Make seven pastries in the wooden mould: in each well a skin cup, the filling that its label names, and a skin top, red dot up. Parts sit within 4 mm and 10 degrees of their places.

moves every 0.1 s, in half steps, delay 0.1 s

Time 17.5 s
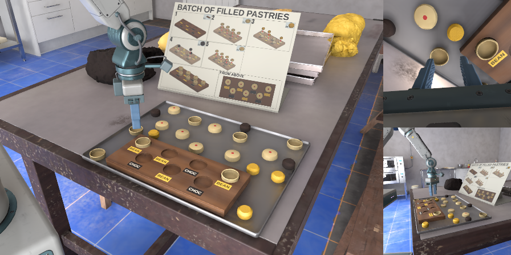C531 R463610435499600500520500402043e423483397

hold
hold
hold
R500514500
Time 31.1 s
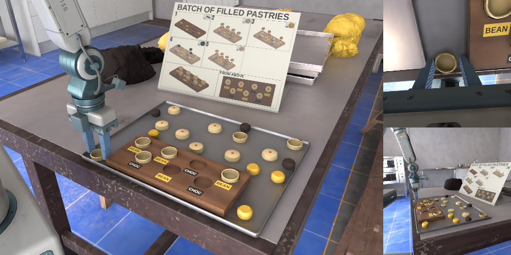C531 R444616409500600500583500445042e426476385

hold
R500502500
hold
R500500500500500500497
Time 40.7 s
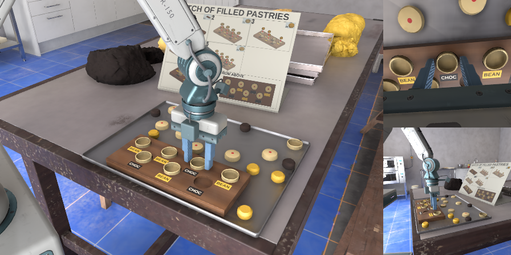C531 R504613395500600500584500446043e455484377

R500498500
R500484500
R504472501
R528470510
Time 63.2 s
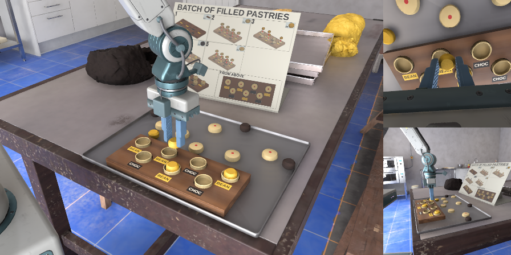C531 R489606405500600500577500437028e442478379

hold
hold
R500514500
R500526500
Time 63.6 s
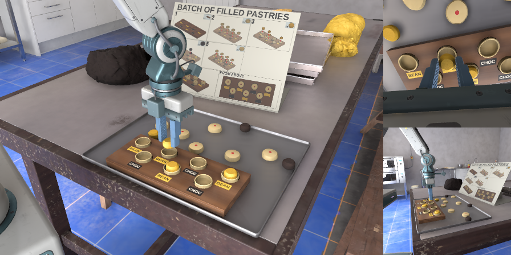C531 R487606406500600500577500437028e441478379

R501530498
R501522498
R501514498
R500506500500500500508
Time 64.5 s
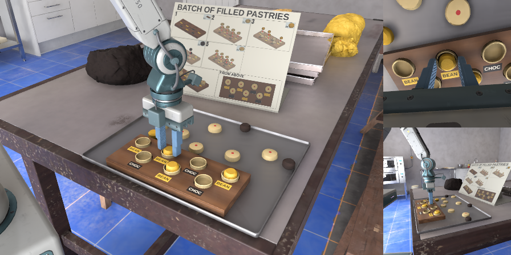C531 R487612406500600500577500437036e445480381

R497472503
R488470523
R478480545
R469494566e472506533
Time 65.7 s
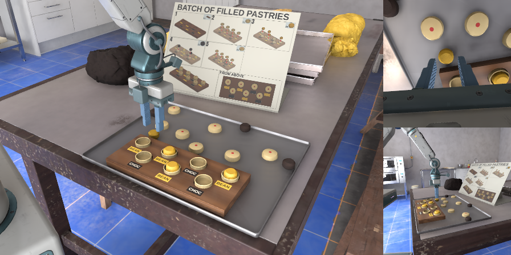C531 R475611431500600500577500437036e435484393

hold
hold
R500512500
R500524500
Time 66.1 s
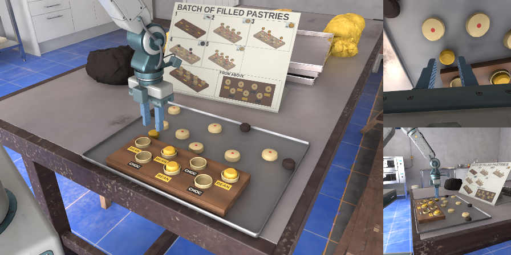C531 R475611431500600500577500437036e436484393

R500528500
R500520500
R501510498
R500506500
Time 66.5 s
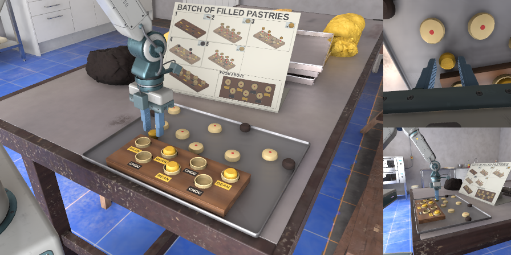C531 R475615431500600500577500437036e437486396

R500502500
R500500500
R500498500500500500497
hold
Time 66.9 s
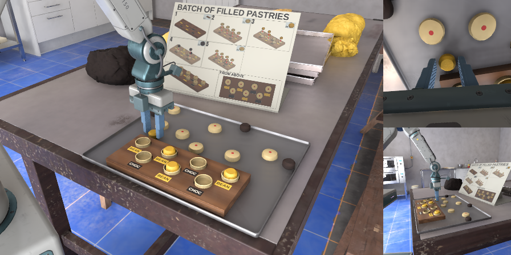C531 R475616431500600500577500437036e438487396

R500500500500500500497
hold
R501500498500500500497
hold
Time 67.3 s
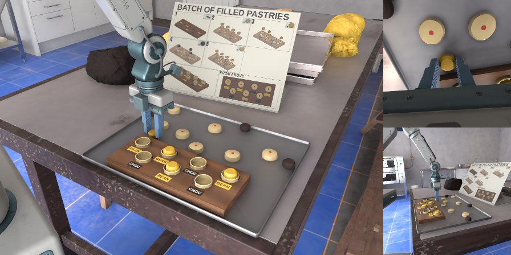C531 R475616431500600500577500437030e438487396

R500498500
R500484500
R499468497
R496452488
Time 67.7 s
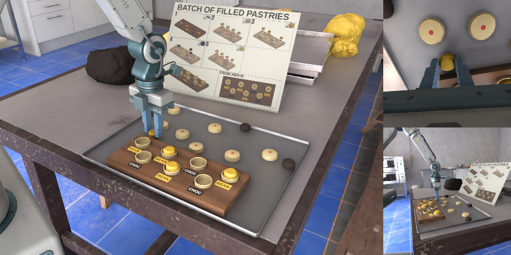C531 R475615431500600500577500437028e437486395

R492448474
R485456452
R480470436
R480494440
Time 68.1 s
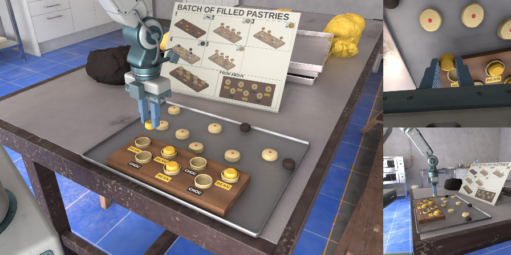C531 R474606426500600500577500437028e433479388

R486512455
R493516477
R499506491
hold
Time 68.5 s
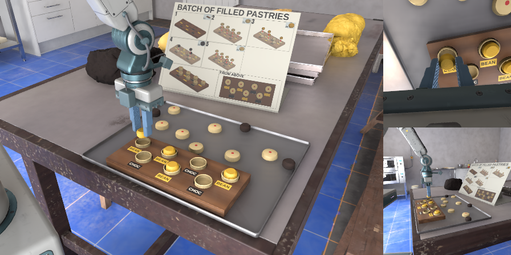C531 R470606417500600500577500437028e432476383

hold
R500512500
R498526499
R498530499
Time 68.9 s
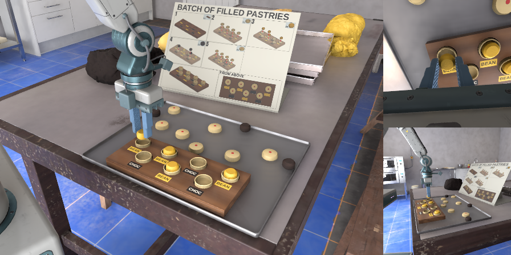C531 R470608417500600500577500437028e432477383

R498522499
R500512500
R500506500500500500509
hold
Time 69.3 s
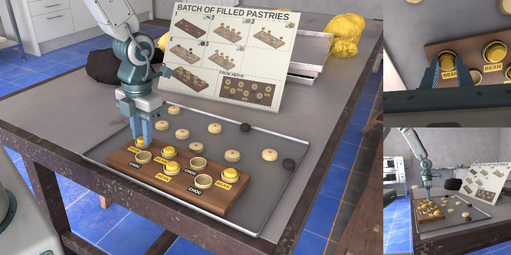C531 R470612417500600500577500437028e435479386

hold
hold
R500498500
R500484500
R501472504
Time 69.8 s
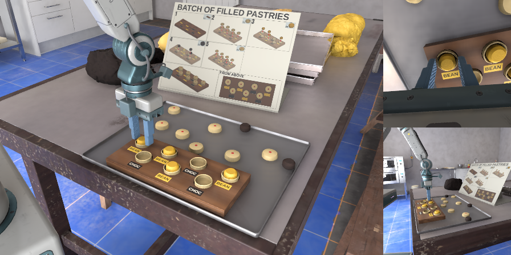C531 R470612417500600500577500437037e435479386

R502472530
R504482561
R506492587
R505498597
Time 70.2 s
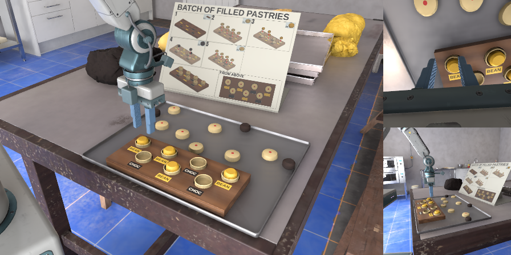C531 R471607425500600500577500437037e432478386

R505504601
R507508604
R507510602e497546558
R507514597
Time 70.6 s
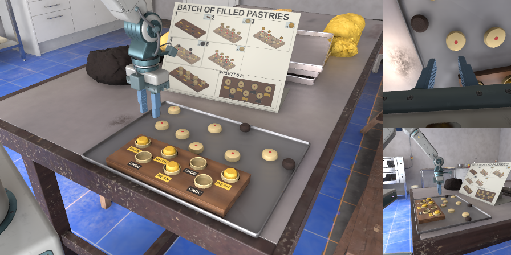C531 R473607445499600499577500437037e433486397

R504516582
R505516561
R503510533
R502504513
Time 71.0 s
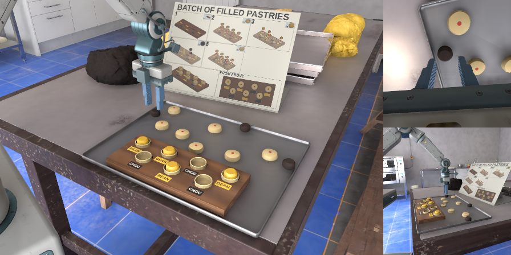C531 R474610460499600499577500437037e433495407

hold
hold
hold
R500512500
R500524500
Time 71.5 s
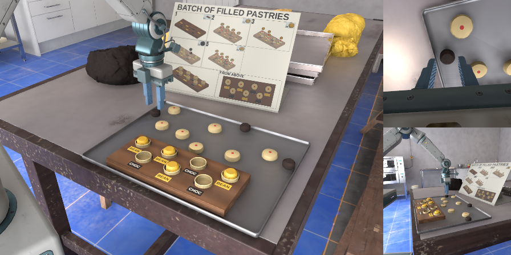C531 R474611461500600500577500437037e433496408

R500528500
R501520498
R501510498
R500506500
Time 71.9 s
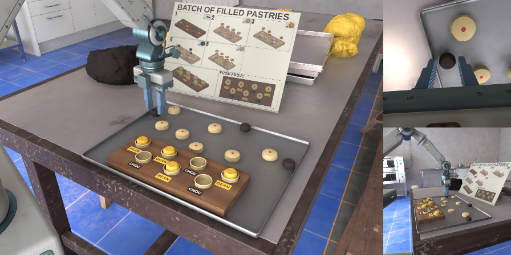C531 R474615461500600500577500437037e434498409

hold
hold
R500500500500500500497
hold
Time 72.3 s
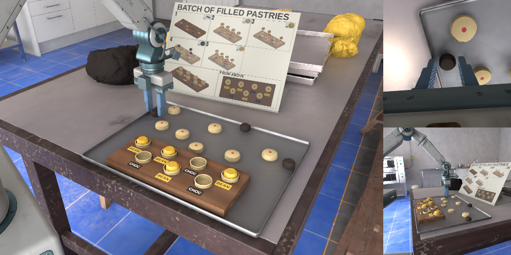C531 R474616461500600500577500437037e434499410

R500500500500500500497
hold
R501498498500500500497
hold
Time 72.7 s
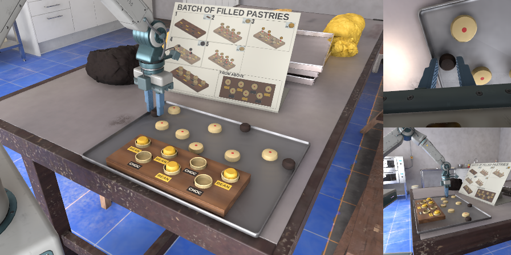C531 R474616461500600500577500437030e434499410

R500496500
R500484500
R501470496
R500462468
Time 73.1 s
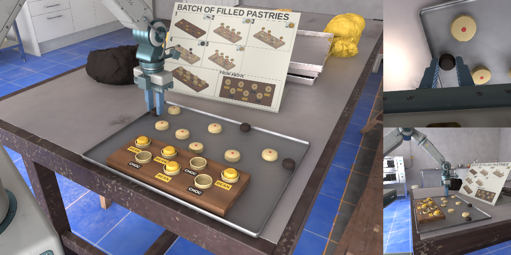C531 R474615461500600500577500437028e434498409

R500462439
R500466409
R500474396
R498482389
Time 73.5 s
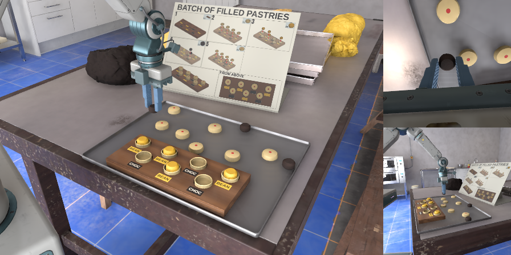C531 R474608450500600500577500437028e433489401

R500486388
R500490388
R500494388
R498500387
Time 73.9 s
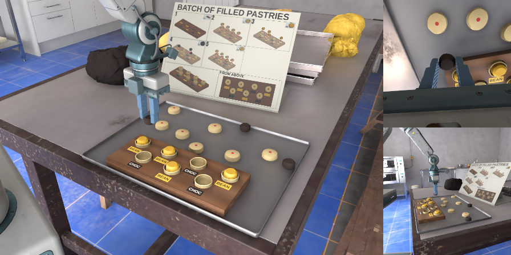C531 R473605428500600500577500437028e433479388

R499504392
R500508407
R501510430
R498508461
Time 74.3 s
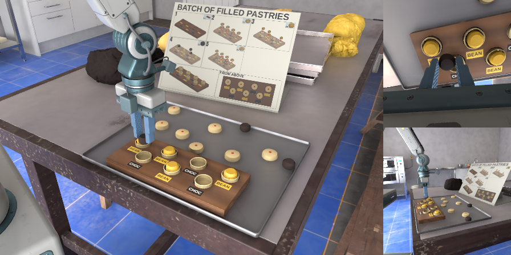C531 R473605407500600500577501437028e433474377

hold
hold
hold
hold
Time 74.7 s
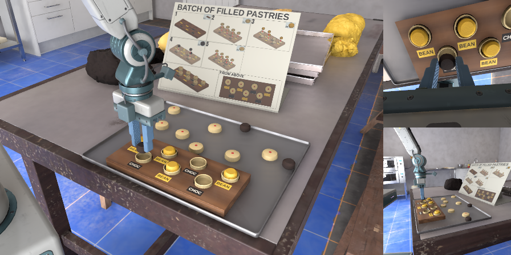C531 R472606402500600500577500437028e434473375

R501512498
R501526498
R501530498
R498524499
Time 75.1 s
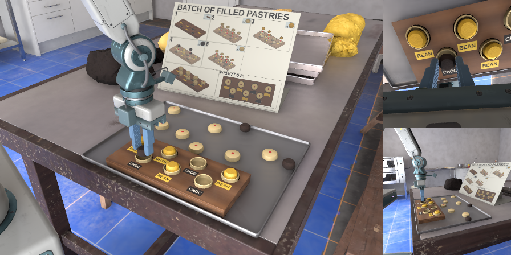C531 R472610401499600500577500437028e435475377

R498512499
R500506500500500500508
hold
hold
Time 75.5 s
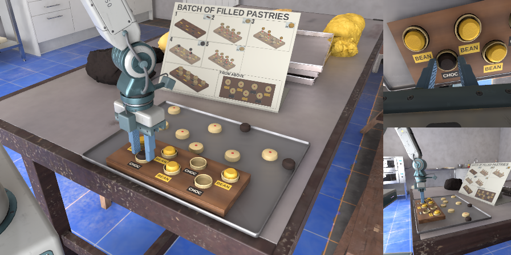C531 R472612401499600500577500437036e438476379

hold
R500496500
R500484500
R506472502
R530472517
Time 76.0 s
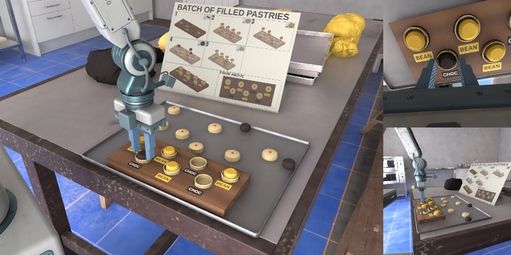C531 R472610402500600500577500436036e437476378

R560482535e512512519
R586492553
R596498560
R600500560
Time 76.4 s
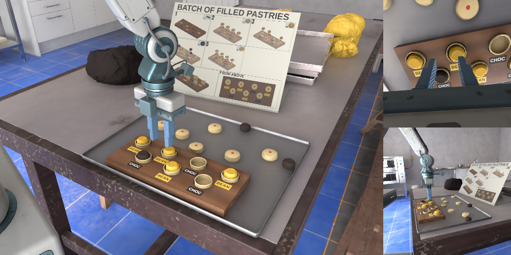C531 R485607409499600500577500437036e439477380

R600502560
R599502562
R602504560
R602506560
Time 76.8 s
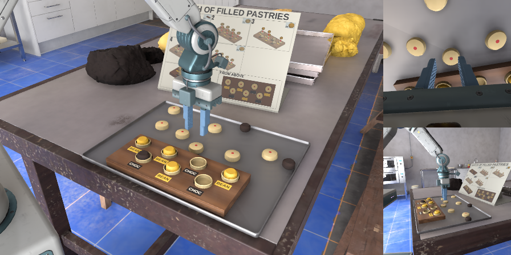C531 R506607421499600500577500437036e449487388

R600508560
R597510561
R596512558
R582514549
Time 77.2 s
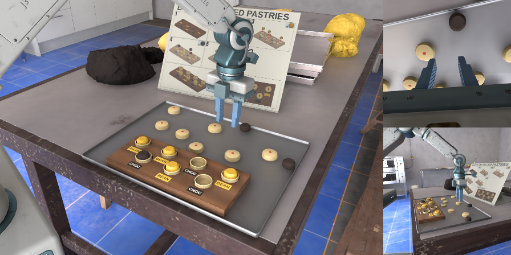C531 R526608433499600499577500437036e461501395

R563514539
R535508522
hold
hold
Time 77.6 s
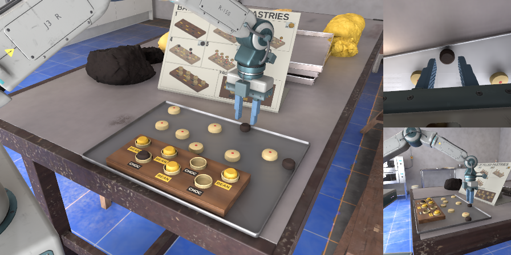C531 R537611439499600500577500437036e470514398

hold
hold
R500512500
R500522500
R500526500
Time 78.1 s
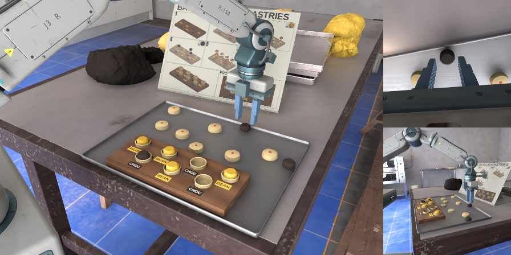C531 R537611439500600500577500437036e470514398

R500520500
R500512500
hold
hold
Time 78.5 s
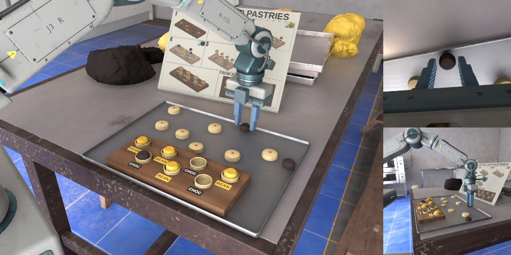C531 R537616439499600500577500437036e471517399

R501500498500500500497
R501500498500500500496
hold
R500500500500500500497
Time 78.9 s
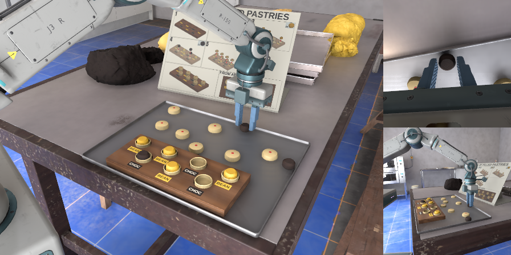C531 R537616439499600500577500437032e471517399

hold
R500500500500500500497
hold
hold
